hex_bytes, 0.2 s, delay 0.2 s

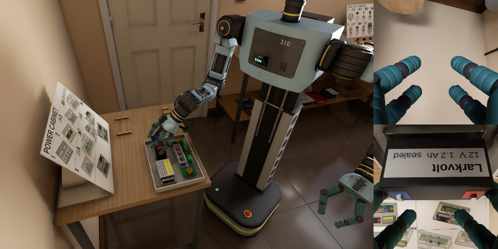R -116 655 677, -62 76 -21, 30 -3 -95, 92, tips 19 -53 131, 19 55 131, -19 29 132, -19 -31 132. L 407 582 318, -63 64 -44, 58 0 -82, 30, tips 19 23 131, 19 -23 131, -19 -24 131, -19 23 131. Base. Camera 733, 1 64 77, 100 -2 0

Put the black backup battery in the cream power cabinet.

80B7EC80D8127F97F05338029007DA80068179880068B78D80097378E800800800800800800BAE800800800800800800800800800800800800800800800
